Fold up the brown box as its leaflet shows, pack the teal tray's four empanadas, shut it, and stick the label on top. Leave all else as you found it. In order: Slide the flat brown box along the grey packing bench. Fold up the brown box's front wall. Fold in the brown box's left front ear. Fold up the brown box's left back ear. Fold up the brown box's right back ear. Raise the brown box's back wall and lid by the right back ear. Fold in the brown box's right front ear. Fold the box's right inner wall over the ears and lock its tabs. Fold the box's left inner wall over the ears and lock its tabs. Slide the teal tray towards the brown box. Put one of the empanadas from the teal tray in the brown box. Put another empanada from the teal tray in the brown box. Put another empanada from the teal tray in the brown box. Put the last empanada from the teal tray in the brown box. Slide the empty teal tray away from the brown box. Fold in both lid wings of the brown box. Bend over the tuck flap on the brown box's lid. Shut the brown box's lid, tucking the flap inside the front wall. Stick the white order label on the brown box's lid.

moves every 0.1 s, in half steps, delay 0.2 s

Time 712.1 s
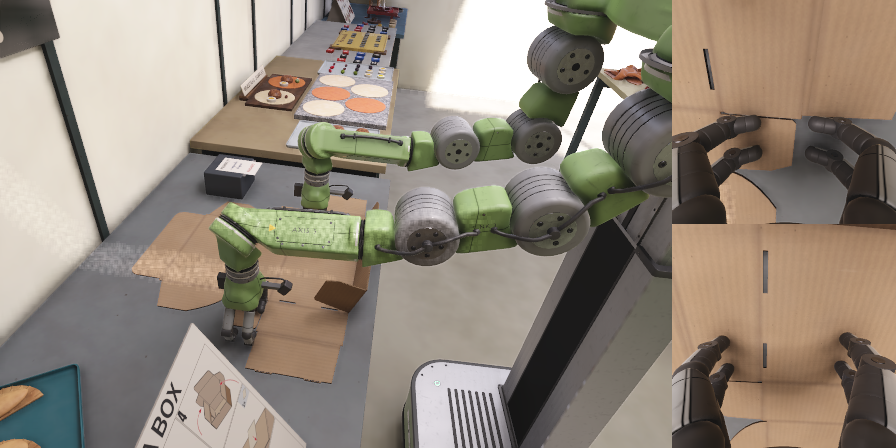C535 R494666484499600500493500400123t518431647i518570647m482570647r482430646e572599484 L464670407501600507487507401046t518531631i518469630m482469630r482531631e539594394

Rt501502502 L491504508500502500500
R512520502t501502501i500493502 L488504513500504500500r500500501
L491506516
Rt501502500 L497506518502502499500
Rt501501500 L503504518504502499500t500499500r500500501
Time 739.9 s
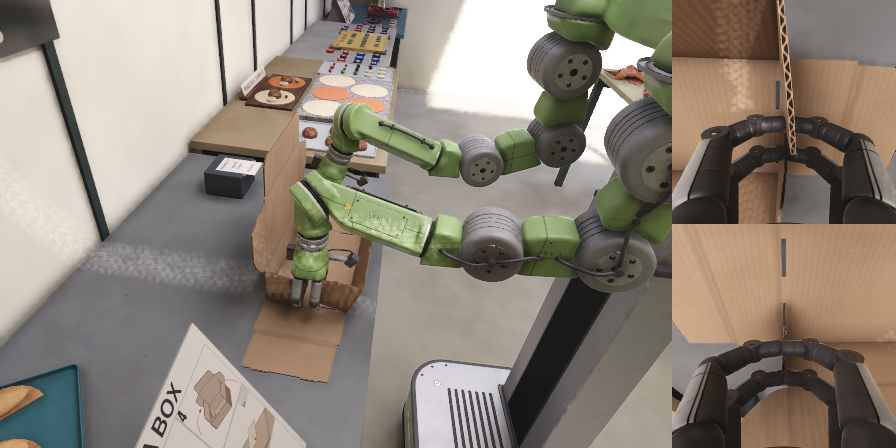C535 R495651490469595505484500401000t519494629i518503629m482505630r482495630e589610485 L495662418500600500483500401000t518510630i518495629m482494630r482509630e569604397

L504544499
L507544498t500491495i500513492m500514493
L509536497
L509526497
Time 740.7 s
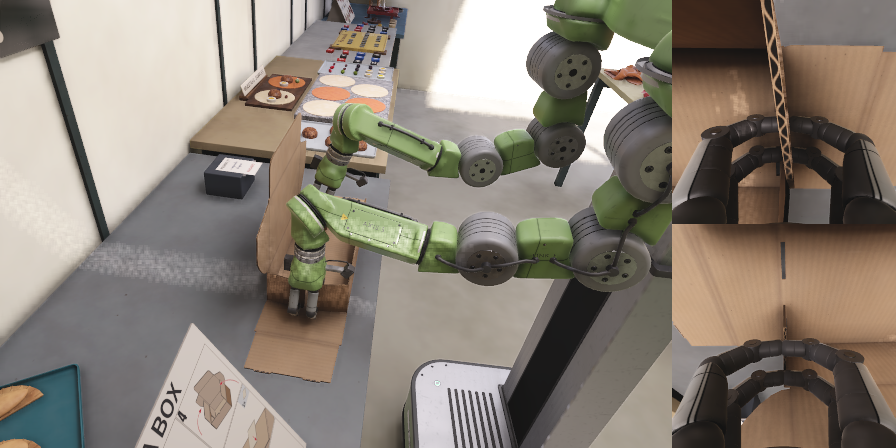C535 R495651490469595505484500401000t519494629i518503629m482505630r482495630e588611485 L493670419499600500483500401000t519510630i518495629m482494629r482509629e568607397

R519464514494520486500t500490500i500510499m500508498r500492498
R523460515491526483500t500482503i500522502m500520501r500480501
R521470513491528483500t500483502i500522503m500521502r500480502
R522478511491534487500m500515502
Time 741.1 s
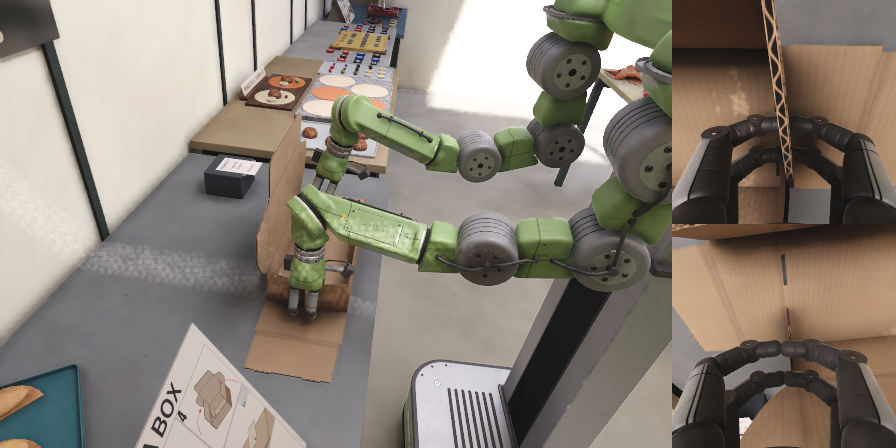C535 R497647492476597505475499403001t519489628i518506627m482507628r482492628e587608485 L493670419499600500483500401000t519510630i518495629m482494629r482509629e568607397

R526482512495536490500t500497501i500506501m500506501r500494501
R532486512496538493500t499500500r500499500
R536490513496538493500t500501500i500499500m500499500
R540494514496538493500r500501500
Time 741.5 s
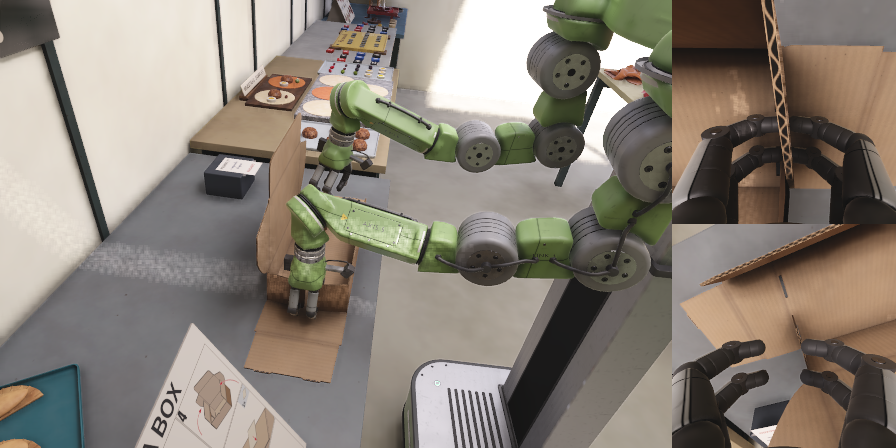C535 R503643495485599504452496412034t519475631i518525631m482525630r482475631e586602486 L493670419499600500483500401000t519510630i518495629m482494629r482509629e568607397

R540496514494538492500t500501500
R538498514494538492500r500501500
R536500513496538493500t500501500m500499500
R534502512496538493500t500501500i500499500r500501500
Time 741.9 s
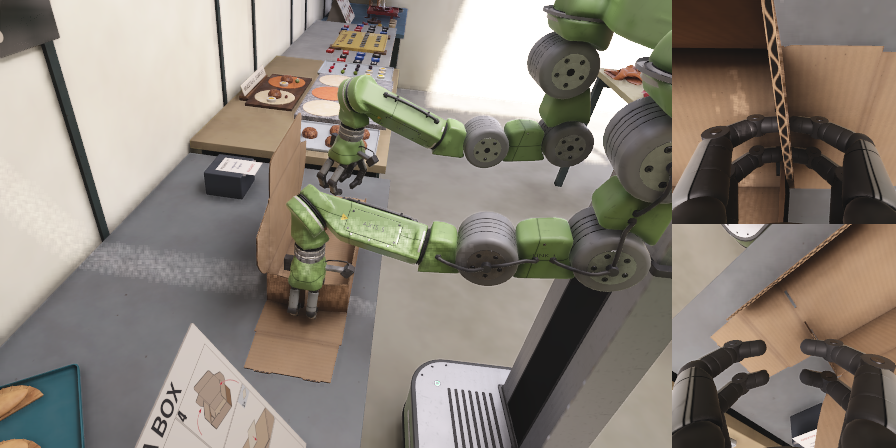C535 R511642498491600503430496429033t519476631i518524631m482524630r482476631e590599487 L493670419499600500483500401000t519510630i518495629m482494629r482509629e568607397

R534502511496538493500m500499500e508490502 Le502522501
R533502510496538493500
R529504509495538494500
R527504508497538495500
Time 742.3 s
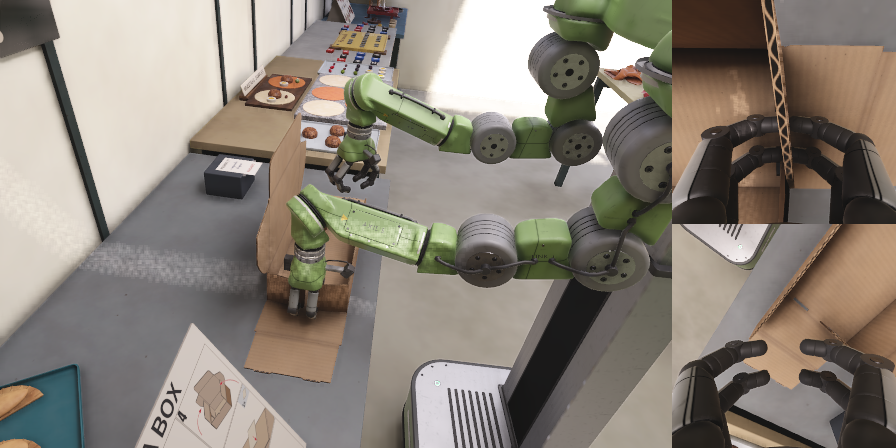C535 R518642500497600502413499451031t518477631i518523631m482523630r482477631e594597488 L493670419499600500483500401000t519510630i518495629m482494629r482509629e568608397

R525506506499538498500
R524508505499538498500
R522508505500538500500
R520510502500538500500
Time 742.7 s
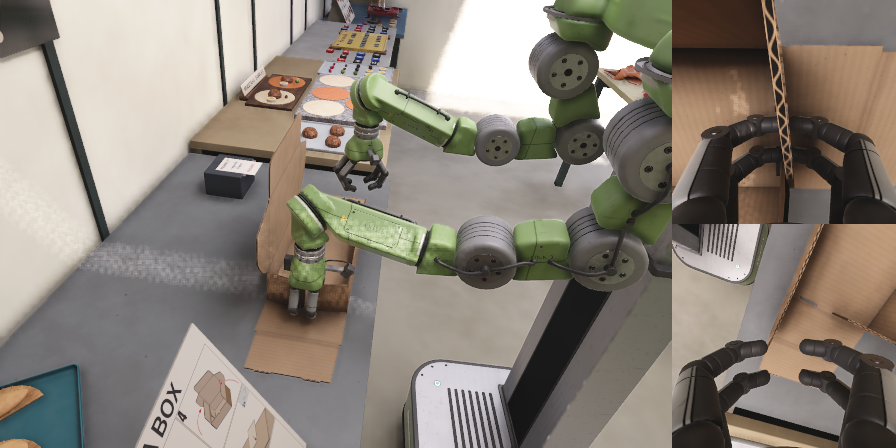C535 R523643502500600500403500476031t518477631i518523631m482523630r482477631e597598488 L493670419499600500483500401000t519510630i518495629m482494629r482509629e568609397

R522512503500540500500
R522512505500540500500
R522510505500536500500
R515506500500522500500
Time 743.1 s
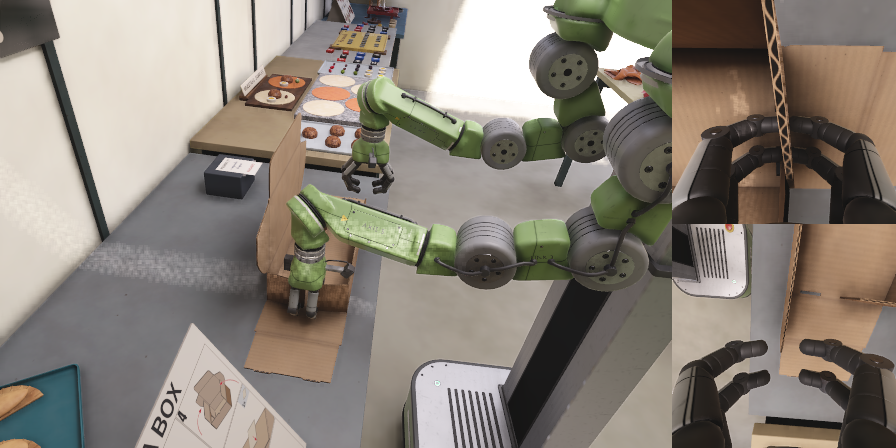C535 R527645503500600500400500500031t518477631i518523631m482523630r482477631e601600488 L493670419499600500483500401000t519510630i518495629m482494629r482509629e568609397

hold
R501500498501502498500
hold
R501500498500500500500
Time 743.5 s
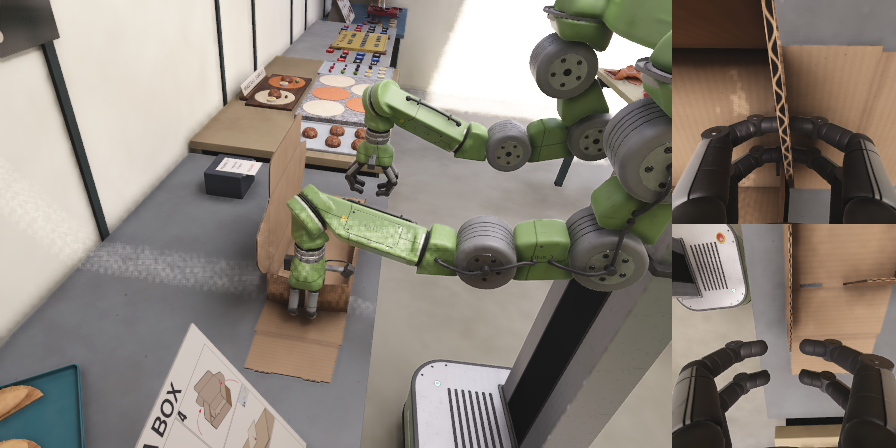C535 R530647504500600500402500517031t518477631i518523631m482523630r482477631e604601487 L493670419499600500483500401000t519510630i518495629m482494629r482509629e568609397

R501500498
hold
hold
hold
R501498498
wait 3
R494530500500498500500
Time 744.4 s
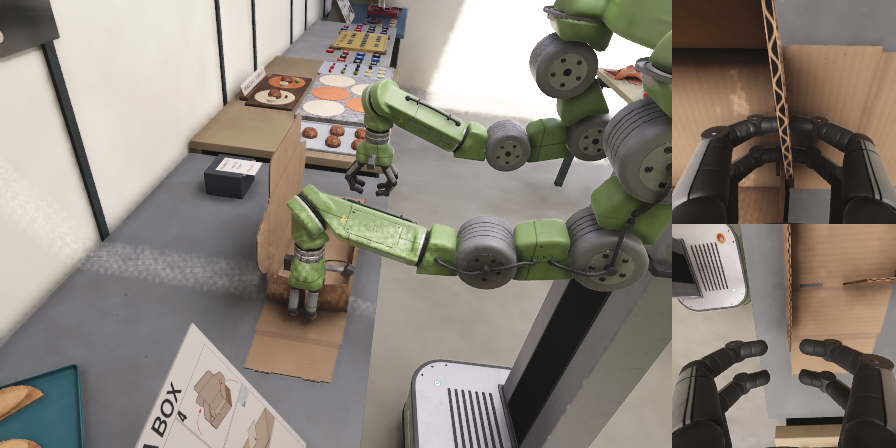C535 R530647504500600500402500518031t518477631i518523631m482523630r482477631e603601487 L493670419499600500483500401000t519510630i518495629m482494629r482509629e568609397

R485562500
R484576499500498500500
R482564499
R465538504
R448514507
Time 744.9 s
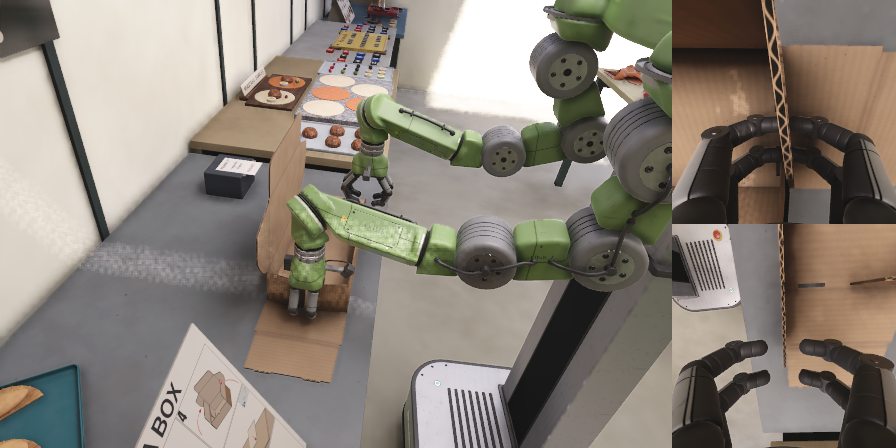C535 R528657504501600500401501517031t518477631i518523631m482523630r482477631e602605488 L493670419499600500483500401000t519510630i518495629m482494629r482509629e568609397

R435500501
R433498488
R437498474t500501500
R440498463
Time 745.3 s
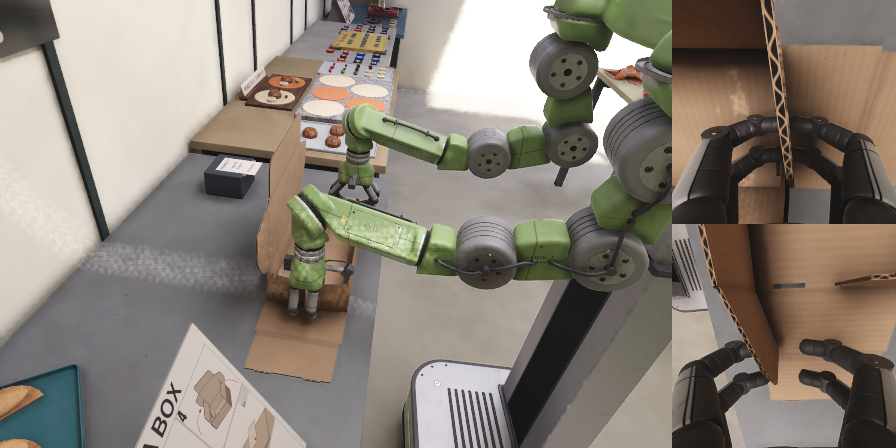C535 R520662505501600500401501516031t518476631i518523631m482523630r482477631e593607489 L493670419499600500483500401000t519510630i518495629m482494630r482509629e568609397

R446498456t500502499
R451498449
R464498441t500502499
R474498434499500502500
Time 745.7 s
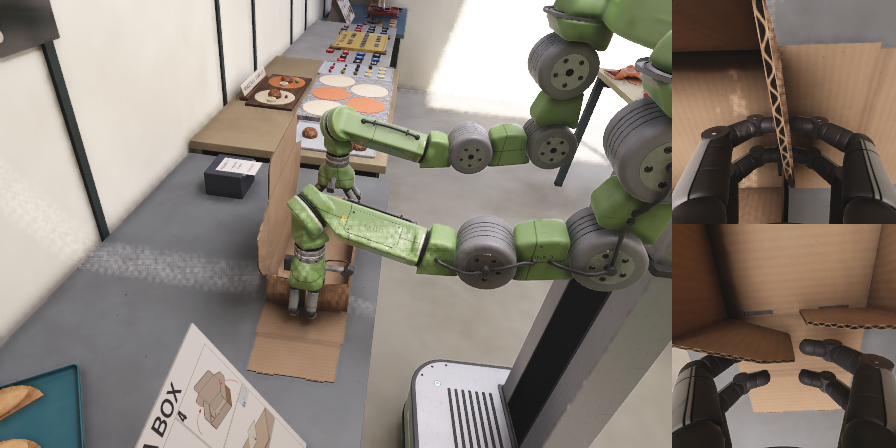C535 R506662498501600500401501516031t518476631i518523631m482523630r482477631e582604489 L493670419499600500483500401000t519510630i518495629m482494629r482509629e568609397

R498500430e499516477 Le502504501
R520500433e517522478
R538500445
R540498458
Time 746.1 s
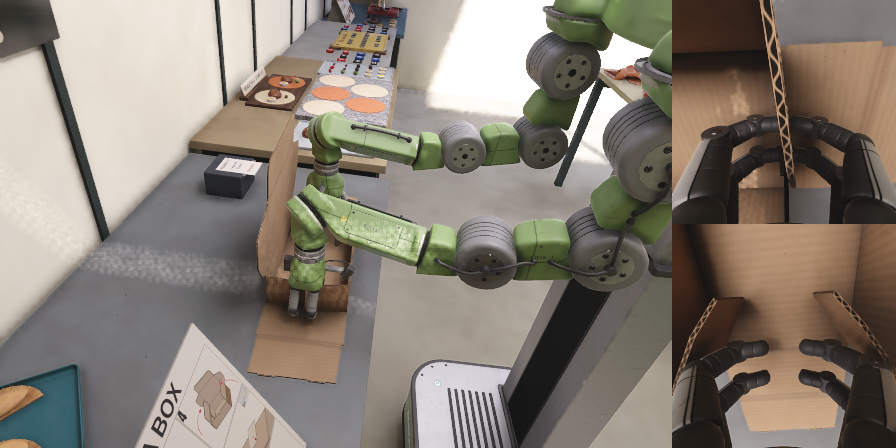C535 R500661486500600500401500516029t518478630i518523631m482523630r482477631e577603485 L493670418499600500484500401000t519510630i518495629m482494629r482509629e568609397

R529502475
hold
Rt500499501
Rt500498501
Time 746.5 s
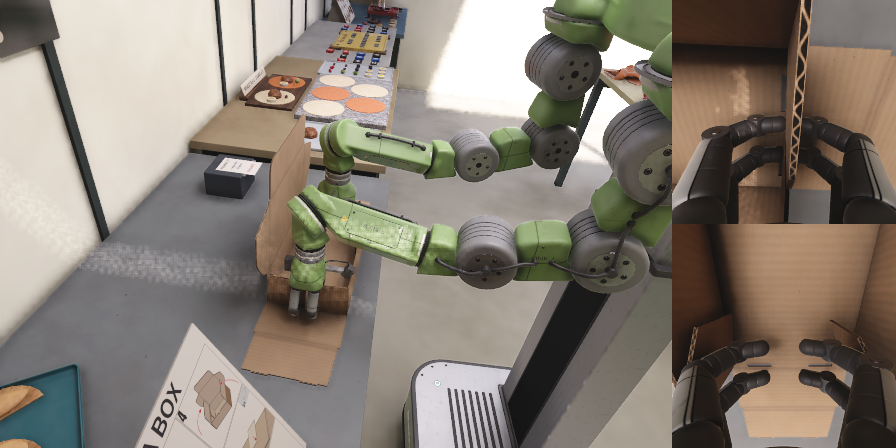C535 R507661477500600500401500516029t518478630i518523631m482523630r482477631e584606482 L494670418499600500483500401000t519510630i518495629m482494630r482509629e568609397

hold
R499498502
R490476512
R478450523
R478424525500496500500
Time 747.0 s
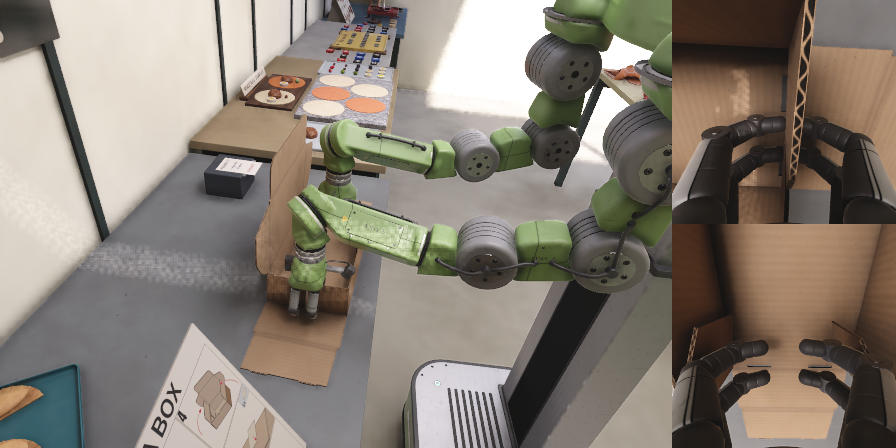C535 R507661477500600500401500516030t518477631i518523631m482523630r482477631e584606482 L494670418499600500482500402000t518510630i518495629m482494630r482509629e568609397

R489416522500492500500
R499432523502482501500
R506460527502470501500
R512484535501464498500
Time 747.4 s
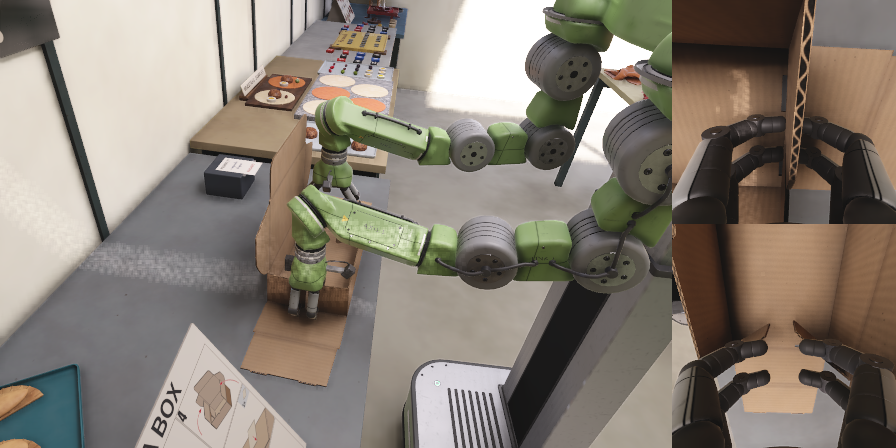C535 R504650481500600500401500514030t518477631i518523631m482523630r482477631e580599483 L494670418499600500482500402000t518510630i518495629m482494630r482509629e568609397

R513492540501464498500i500501500m500501500
R513496540500464500500
R514498538500462500500
R514500536501464498500
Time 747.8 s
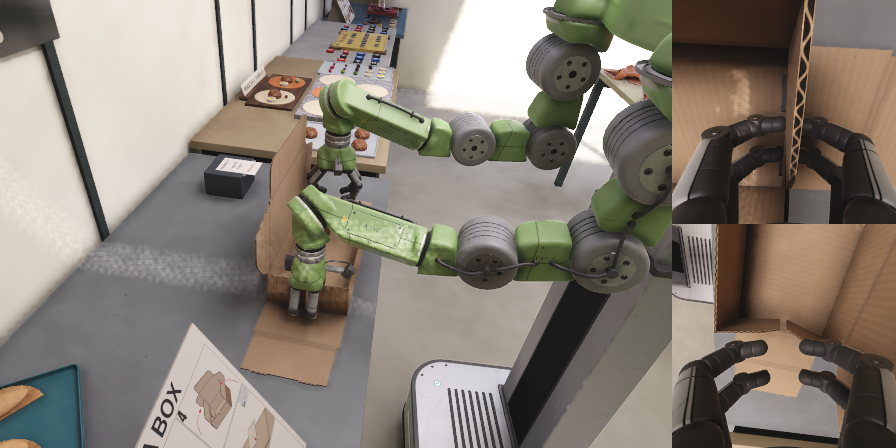C535 R506643487500600500400500494030t518477631i518523631m482523630r482477631e581597485 L494670418499600500482500402000t518510630i518495629m482494630r482509629e568609397

R512498535501464498500t500499499r500499500
R512498535500464500500
R512498535500464500500t500499500
R512500535500464500500
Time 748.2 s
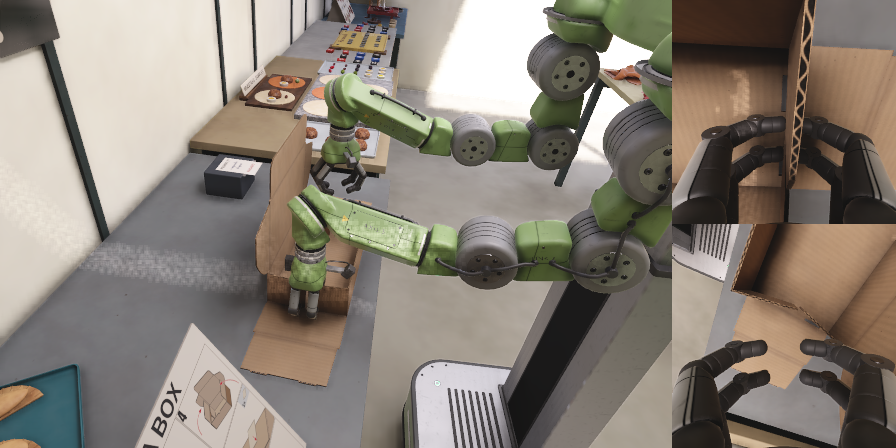C535 R509642496500600500406500465031t518476631i518524631m482524630r482477631e582599488 L494670418499600500482500402000t518510630i518495629m482494630r482509629e568609397

R514500536502464501500i500501500m500501500r500499500
R514500538502464501500
R513502540500464500500e507498512
R509508538500464500500
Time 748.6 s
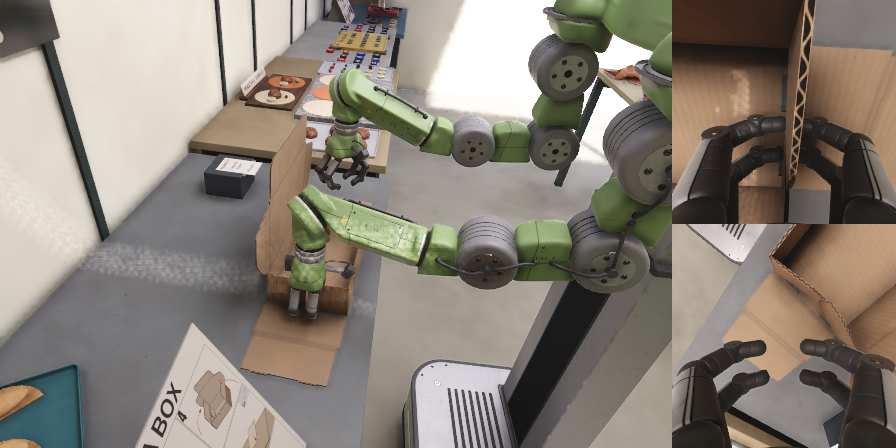C535 R511642503500600500417500445033t518475631i518524631m482524630r482476631e584601490 L494670418499600500482500402000t518510630i518495629m482494630r482509629e568609397

R505516537500464500500
R502526534498464499500
R496530534498464501500
R495540536495464503500
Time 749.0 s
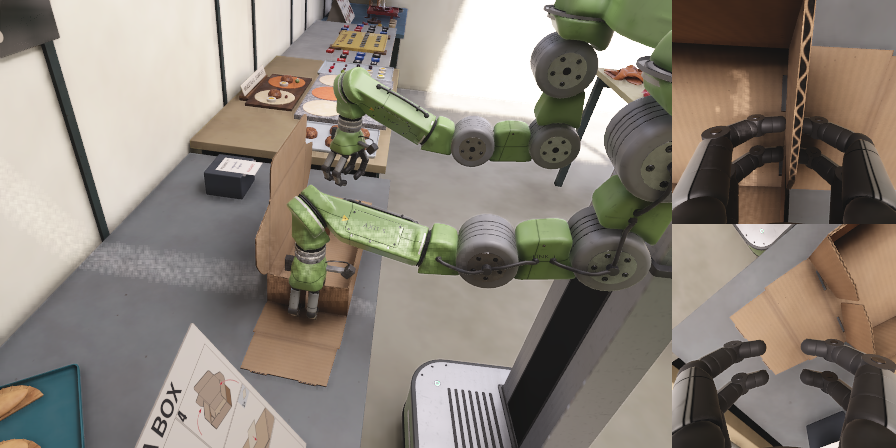C535 R513644512500600500436499423033t518475631i518525631m482525630r482475631e585602493 L494670418499600500482500402000t518510630i518495629m482494630r482509629e568608397

R493546538495464503500
R492548539495464503500
R490548539494464505500
R493546538494466505500
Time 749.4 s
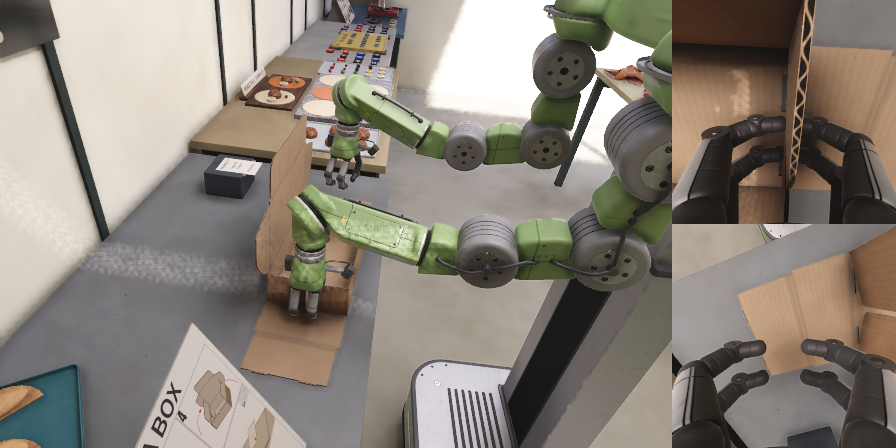C535 R512650518499600496455496411033t518475631i518525631m482525630r482475631e583607496 L494670418499600500482500402000t518510630i518495629m482494630r482509629e568608397

R494542534497470503500
R496524520499482502500
R498508506
hold
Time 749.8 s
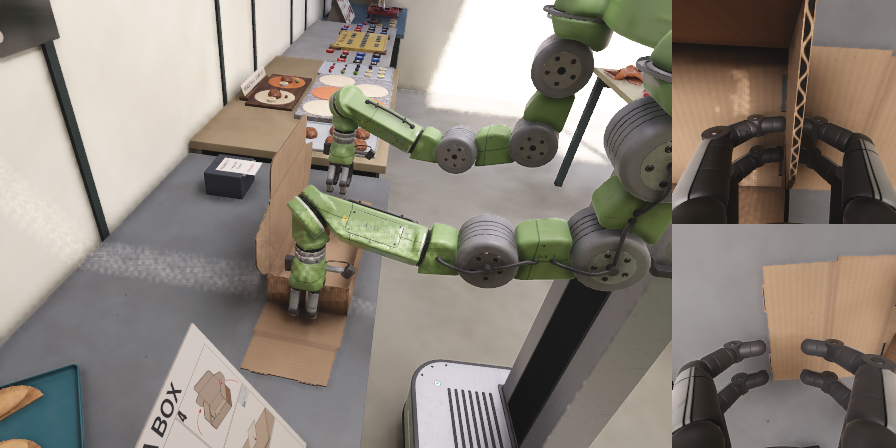C535 R510661527499600491481491402033t518475631i518525631m482525630r482475631e580611501 L494670418499600500482500402000t518510630i518495629m482494630r482509629e568608397

hold
R510518495
R521536492500504500500
R524538491
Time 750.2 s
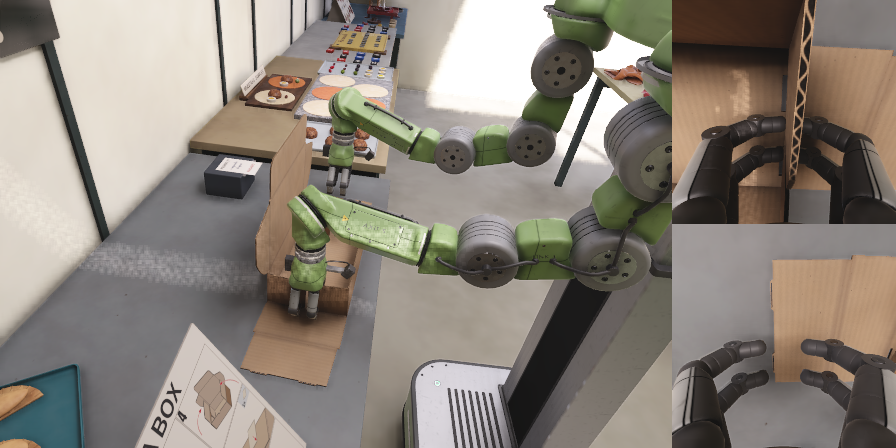C535 R510662528498600491484491402033t518475631i518525631m482525630r482475631e580612501 L494670418499600500482500402000t518510630i518495629m482494630r482509629e568608397

R517526493500504500500
R512518495
R510516495500502500500
R503508490
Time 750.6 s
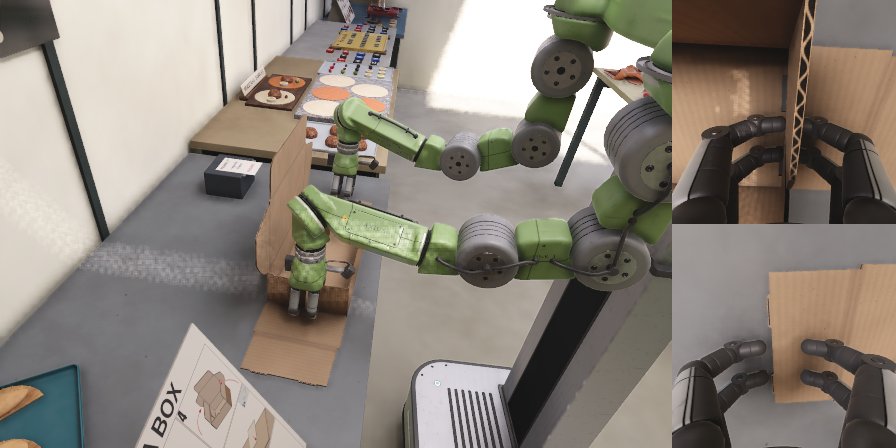C535 R514669526498600491482491402033t518475631i518525631m482525630r482475631e584616500 L494670418499600500482500402000t518510630i518495629m482494630r482509629e568608397

R499504483
R498498485489500503500
R499494491475500505500
R499492496465500506500
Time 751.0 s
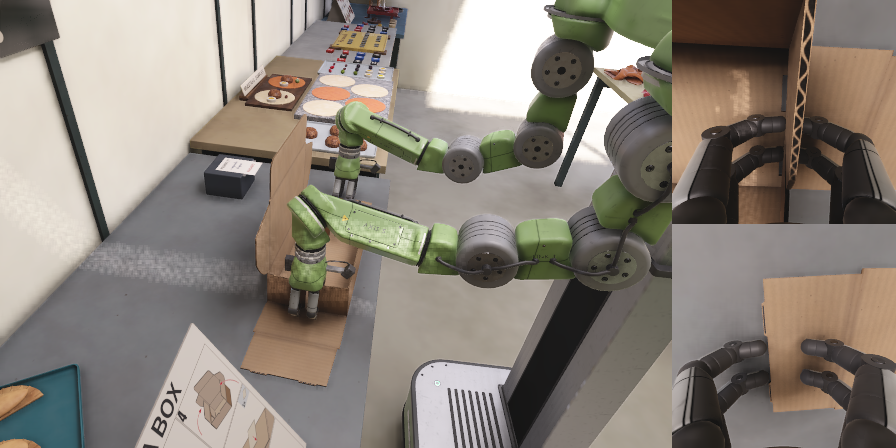C535 R515670525498600492481491402033t518476630i518525631m482525630r482475630e586617499 L494670418499600500482500402000t518510630i518495629m482494630r482509629e568608397

R499486496462500507500r500501500
R499470496464500508500r500502500
R499454491467500507500t500503499
R495442482469500505500t500504498r500504499
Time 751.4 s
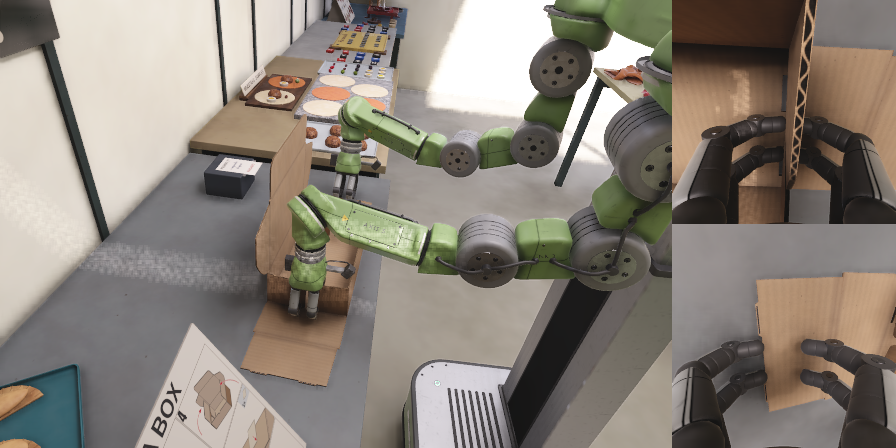C535 R515668524494596472482471406036t518473632i518525631m482525630r482473631e585614503 L494670418499600500482500402000t518510630i518495629m482494629r482509629e568608397

R494440471471500506500t500503499r500502499
R493446462475500505500t500505498i500496499m500496499r500505498
R493456456480500502500t500506498i500494498m500494498r500507498
R491470453487500502500i500494498m500494498r500507498
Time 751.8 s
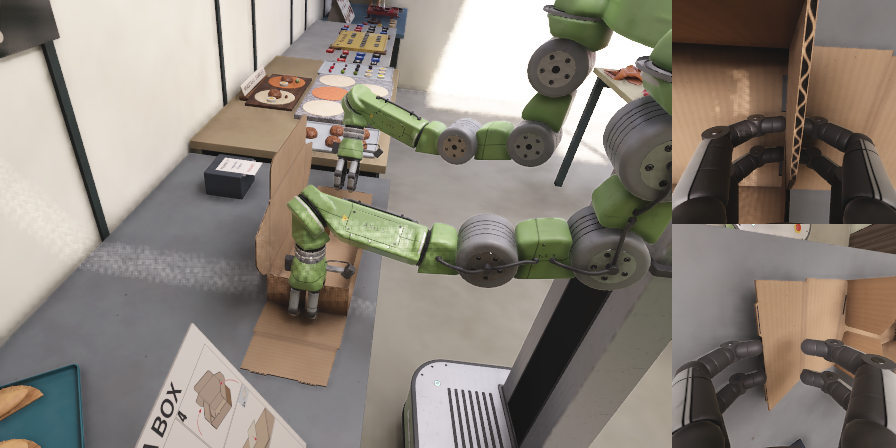C535 R514658522490587453483452414036t518472631i518525631m482525630r482473631e584608507 L494670418499600500482500402000t518510630i518496629m482494629r482509629e568608397

R491482453t500504500i500495498m500495498r500506499
R491494453498500499500t500503500i500495498m500495498r500505499
R493504456502500499500t500503501i500495499m500495499r500505500e502514480
R492516458509498497500t500502501i500495499m500495499r500504500
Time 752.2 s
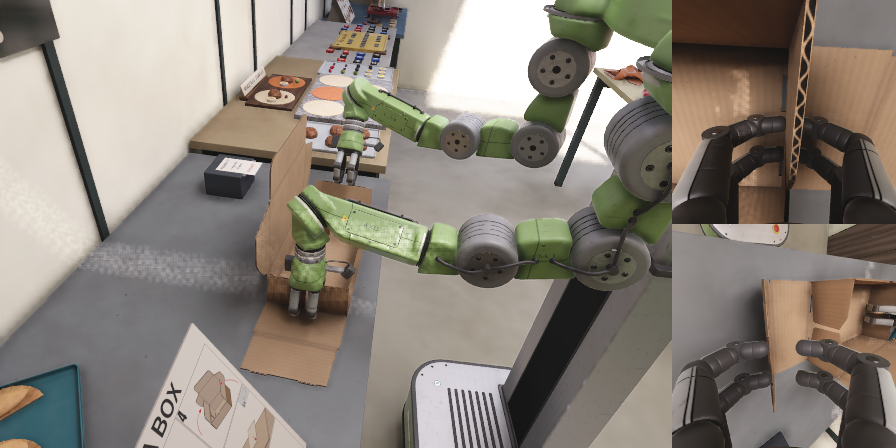C535 R513650515488583445484444419025t518478628i518519629m482520629r482479628e584605506 L494670418499600500482500402000t518510630i518495629m482494629r482509629e568608397

R493524462516498496500t500501502i500496499r500503501
R495528469522500496500t500502501i500496499m500496499r500501503
R497526476525500495500t500502501i500499501m500499501r500499503
R497522482523500494500t500502501i500499501m500499501r500501502
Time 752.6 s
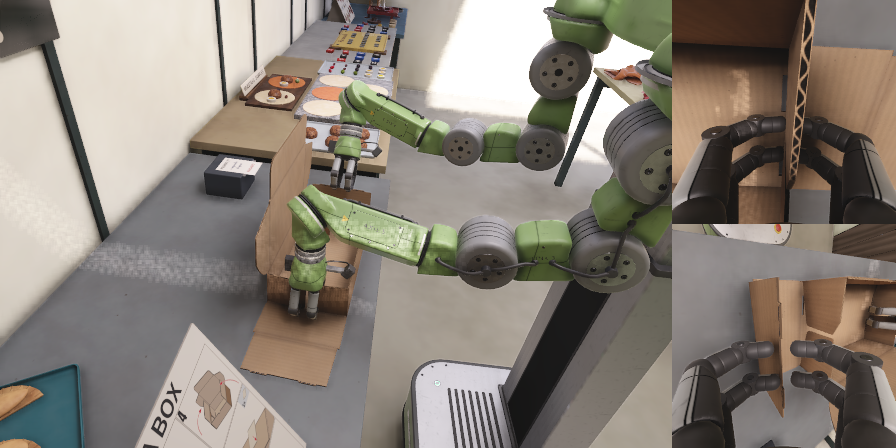C535 R511651507490586449483448416015t518483628i518514627m482514627r482488624e585607501 L494670418499600500482500402000t518510630i518495629m482494630r482509629e568609397

R498518487518500495500t500502501i500499502m500499502
R499510491511500499500t500502500i500498500m500498500r500502501
Rt500502500i500497500m500497500r500503501
Rt500502500
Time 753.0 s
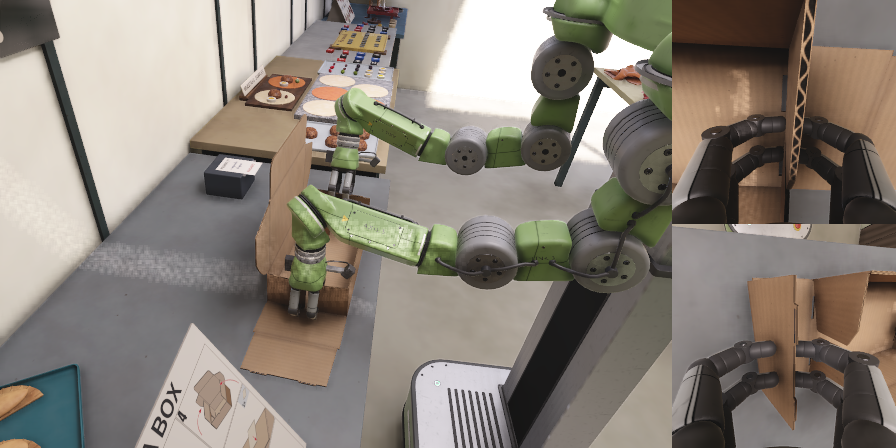C535 R511657503493593465482464408010t518486629i518512628m482512628r482487628e586610497 L494670418499600500482500402000t518510630i518495629m482494630r482509629e568609397

Rt500503500i500496499m500497499r500504500
Rt500503499m500496498r500504499
Rt500503499i500495498m500495498r500505498
Rt500504499i500494497r500506498
hold
Rm500495497
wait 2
R499476491496500501500
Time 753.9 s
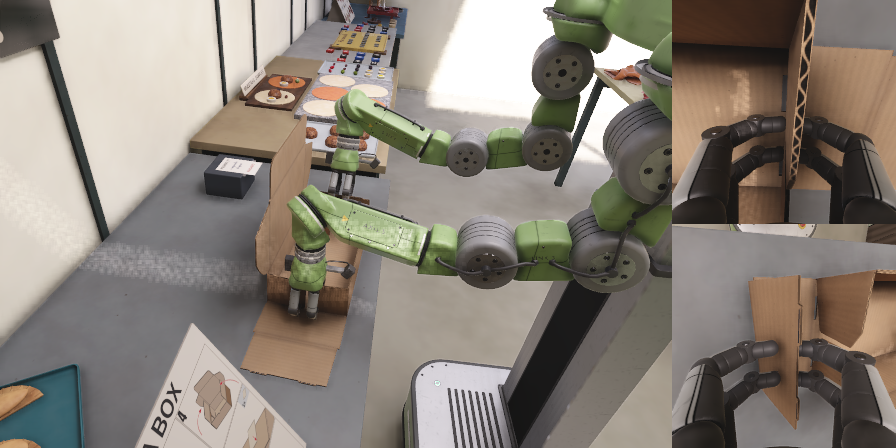C535 R511657503493594467482466408007t518487629i518511629m482511629r482488629e586611496 L494670418499600500482500402000t518510630i518495629m482494630r482509629e568609397

R497452482491500501500
R494434465484500504500
R489434446478500504500
R486440431471500506500
R484452422471500506500
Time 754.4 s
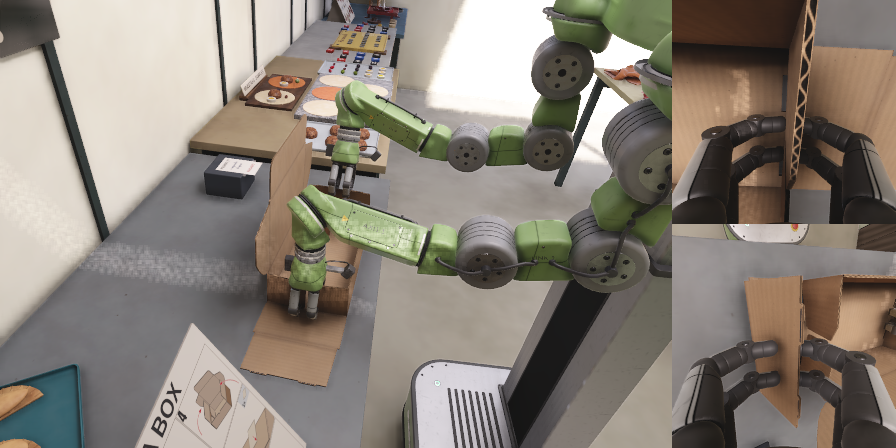C535 R510649501492592462482462409008t518487629i518512631m482512630r482488629e586607496 L494670418499600500482500402000t518510630i518496629m482494629r482509629e568609397

R485468424476500503500t500502501i500490493m500490493r500504499
R486480435482500503500t500503501i500489493m500489493r500504500
R493492467493500502500
R500498500502500499500
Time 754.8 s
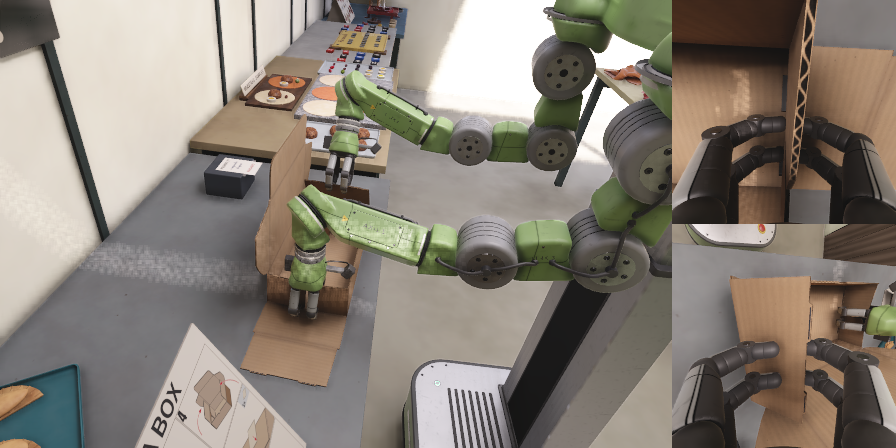C535 R507639487489585448484447417011t518488626i518515633m482516632r482490626e585602495 L494670418499600500482500402000t518510630i518495629m482494630r482509629e568609397

R504500516507500498500
R505498518511500497500m500489494
R506494523516502496500t500501501i500492495m500492495r500502501
R506488527520500496500t500497503i500499498m500498498r500497503
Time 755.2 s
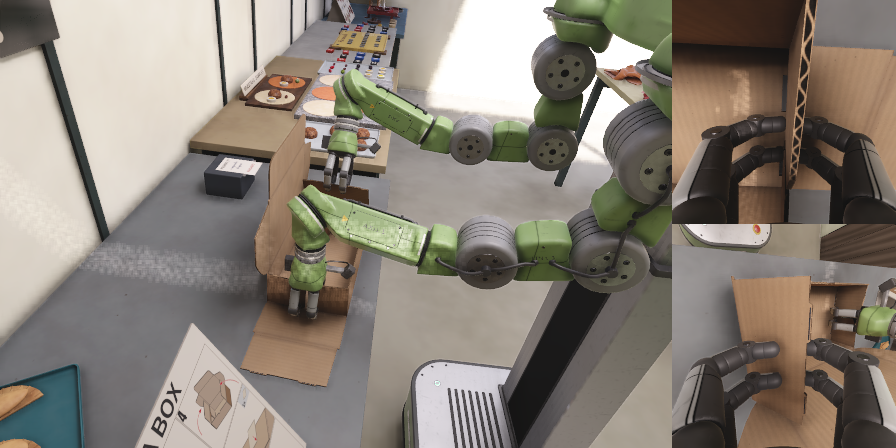C535 R507637484490585449484448416010t518489627i518515632m482515632r482490626e585601494 L494670418499600500482500402000t518510630i518496629m482494630r482509629e568609397

R507482531522500496500t500494503i500504500m500504500r500493503
R508478534525500495500t500495502m500504501r500495503
R508482536522500496500t500493501i500508501m500508501r500491502
R507486533518500495500t500499500i500503500m500503500r500497501
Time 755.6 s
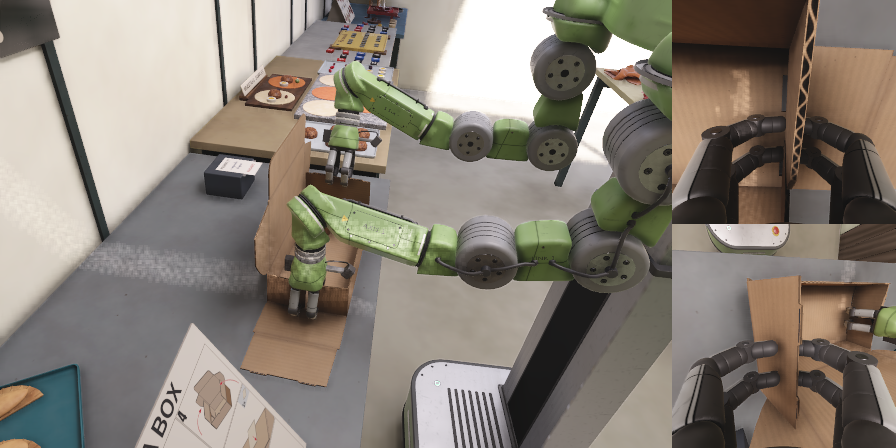C535 R508636489492591459482458411009t518487629i518512630m482513630r482488629e584599494 L494670418499600500482500402000t518510630i518496629m482494629r482509629e568609397

R508492536516500496500t500494500i500506500m500507500r500494500
R507492538516500496500t500499500i500501500m500501500r500500499
R509496540516500496500t500494500i500506500m500506500r500495499
R510498543513500498500t500499500i500501500m500501500r500499500
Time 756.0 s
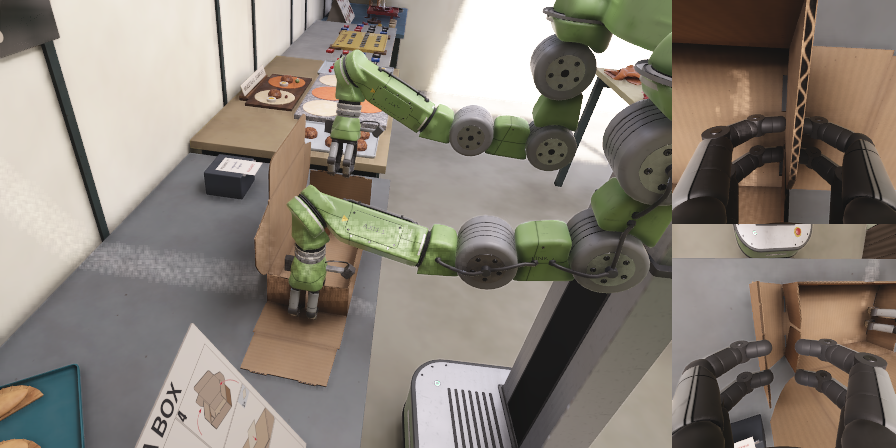C535 R510632498494596474481473406022t518481631i518519631m482519631r482480631e583595494 L494670418499600500482500402000t518510630i518495629m482494629r482509629e568609397

R512506558t500494500i500507500m500506500r500493500
R515514574500500500500t500499500i500501500m500501500r500499500
R516522578496500501500t500494501i500507500m500506500r500494500
R516530572491500501500t500494501i500506500m500506500r500494500e501506532
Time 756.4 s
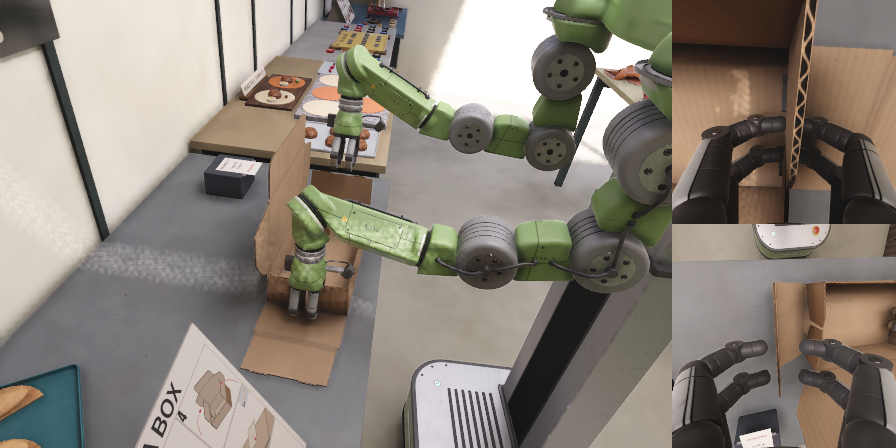C535 R511632506496598482481481404030t518477631i518523631m482523631r482477631e583595496 L494670418499600500482500402000t518510630i518495629m482494630r482509629e568609397

R511546547482500503500t500495500e504508528
R505562518473500506500r500497500e504516526
R501568498470500508500
R499560491473500506500 Lt500493496m500514491
